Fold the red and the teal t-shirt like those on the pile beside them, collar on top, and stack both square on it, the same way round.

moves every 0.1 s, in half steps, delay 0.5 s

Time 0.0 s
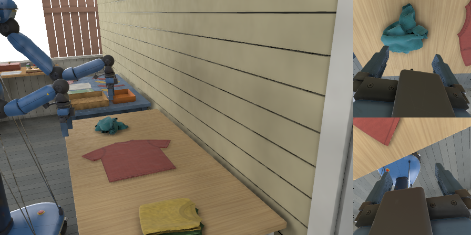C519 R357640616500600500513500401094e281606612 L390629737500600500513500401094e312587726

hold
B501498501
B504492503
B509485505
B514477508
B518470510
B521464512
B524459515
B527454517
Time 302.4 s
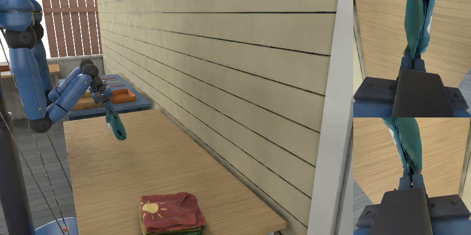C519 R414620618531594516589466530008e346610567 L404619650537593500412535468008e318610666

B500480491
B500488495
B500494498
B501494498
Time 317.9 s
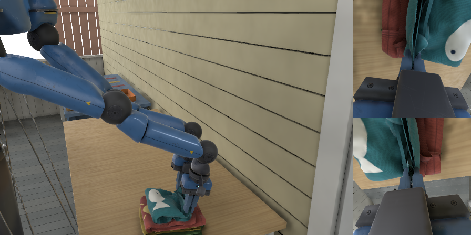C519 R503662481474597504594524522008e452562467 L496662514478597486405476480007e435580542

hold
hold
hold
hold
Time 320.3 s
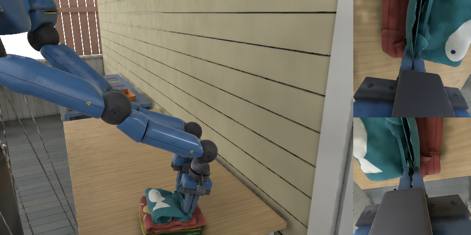C519 R503662482475597503594524522010e451564467 L496663514478597486405476480007e435581542

R498494501e490508497 L498492501
R498494501e493506498
R500496500e496502500 L500496500
R498498501e497502499
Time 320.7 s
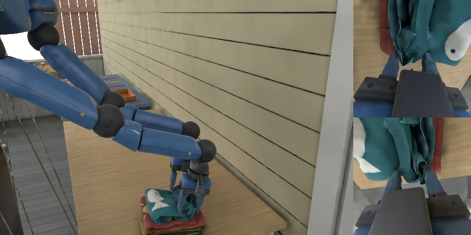C519 R502662481475597503595523522064e444575465 L495662514480597487405477480047e432584542

Re497500499
hold
hold
hold
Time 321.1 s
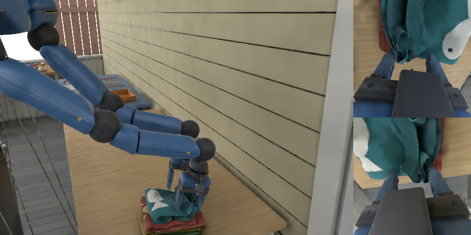C519 R502661481476597503595523522065e442577465 L494661514479597487405477480065e432584542

R501498504503500497500 L502498495500500496500
R502496510506502493500 L505496492499500492500
R506496515507502491500 L510496492498498488500
R513494516508502486500 L516496492499498486500
R518492514509502484500 L521496494500498483500
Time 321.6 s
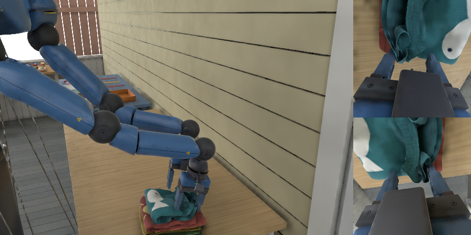C519 R502660482475597503595523522065e442577465 L494660514480597487405477480065e432584542

R521494511507500484500 L525494499502498482500
R524496508504500483500 L525496503502500484500
R524498508504502483500 L526496505502500484500
R524498508505502485500 L526496505502498484500
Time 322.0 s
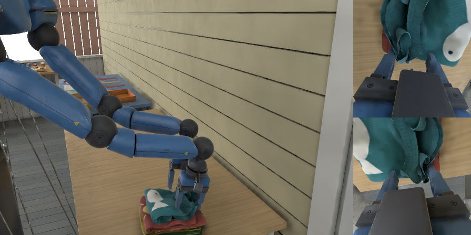C519 R503660484481598507596517522065e438582464 L496660513487598486403484479065e429587542

R524498508504500488500 L526498505503498486500
R524500506502500489500 L526500505504500488500
R524500506502502489500 L524500506502500489500
R519500504503502490500 L519502505501500491500
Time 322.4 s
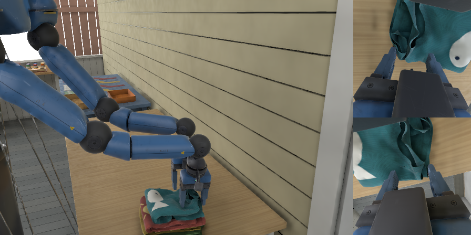C519 R507659486492599511597505522065e435585464 L501659512498599487402495479065e427588542

R513500501502500493500 L512502504502498495500
R506500500 L505500502501498497500
L502498499499500498500
hold
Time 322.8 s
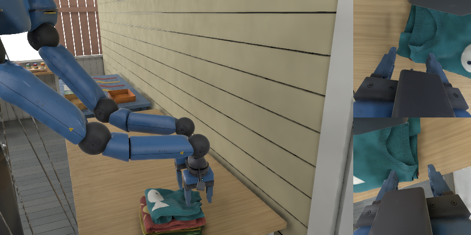C519 R514659488503599514597493521065e435585464 L508658513510599489403507478065e426589543

hold
hold
hold
R504490500499500498529 L503490503502500499529
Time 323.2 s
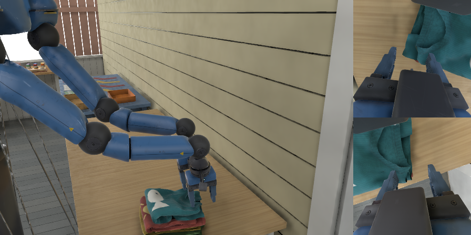C519 R516659488507599515597489521065e435585464 L510659514513599490403511477065e426589543

R507480502 L506478504
R503466497499500498500 L502464506502500499500
R499454492497500497500 L493456509504500499500
R489454487 L482454509
R481456484499500498500 L474456506502500499500
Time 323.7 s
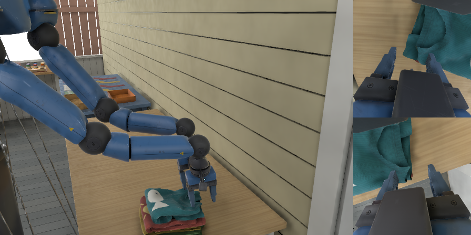C519 R517658488508599515597489521065e435585464 L511658514514599490403511478065e426589543

R477458479497500499500 L471458507502500499500
R475460480497500499500 L469460508504500500500
R474462482 L468462506
R470464484497500499500 L467464504502500499500
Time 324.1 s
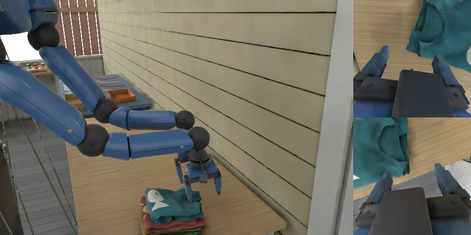C519 R517650487510599514597487521094e433587463 L510650516515599492403513478094e425590543

R466466483499500496500 L464468501503500497500
R464470484498500494500 L460470501505500496500
R462474485498500494500 L456472498505498496500
R459476484499502496500 L456474498503498497500
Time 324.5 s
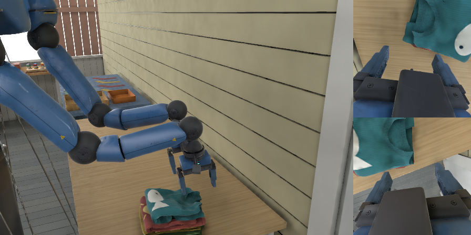C519 R511640482511599512597486521094e426593461 L503640518515599494403514478094e418595544

R457478484499502496500 L455478496503500497500
R460480486499500496500 L457482495503500497500
R468484489499500496500 L466486494
R476490494 L475490497502500499500
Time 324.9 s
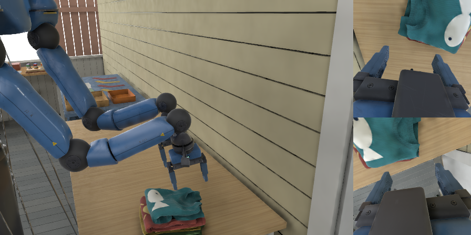C519 R503633479515598511596483521094e418598459 L494633518519598497404517478094e411599545

R486496497 L489494498
hold
hold
hold
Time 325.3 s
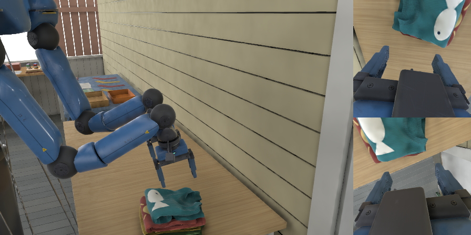C519 R494628475519598510596479520094e411602458 L485629517521598499405520478094e404603545

B499500500
B492500500
B479500500
B464500500
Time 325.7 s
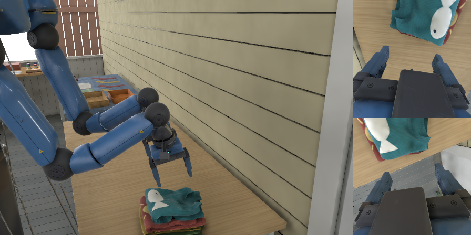C519 R493628475519598510596480520094e409603457 L483628516521598499405521478094e403603545

B453500499
R485490499 B445500499
B442500499
B445500499
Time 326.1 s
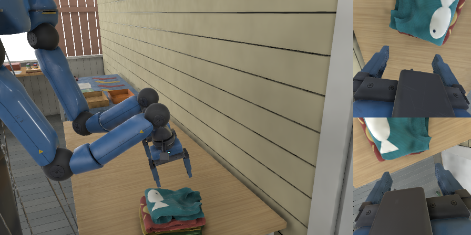C519 R490629475518598510596480520094e405603457 L481629516520598499404520478094e399603545

B452500499
B461500500
B473500500
B488500500
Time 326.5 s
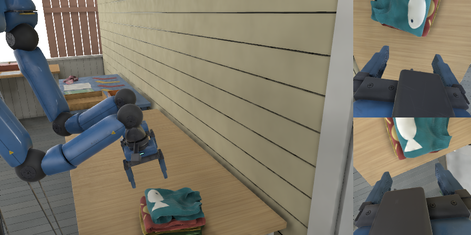C519 R465628474519598510596480520094e382603457 L455628515521598499405521478094e376603544

hold
hold
hold
hold
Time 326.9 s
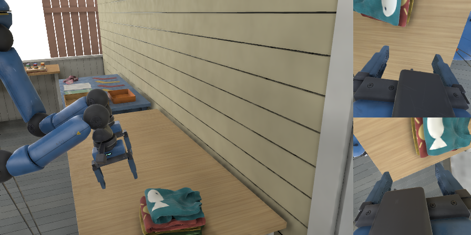C519 R446628473519598510596479520094e363603456 L437627514522598499405521478094e358603544

R494496500
hold
hold
hold
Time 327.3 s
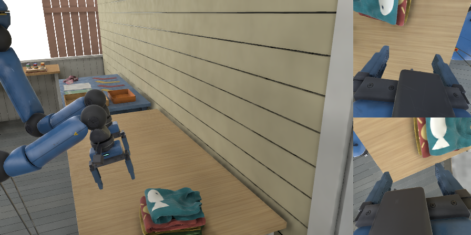C519 R447628473519598510596480520094e363603456 L438628515521598499404520478094e358603544

hold
hold
hold
hold
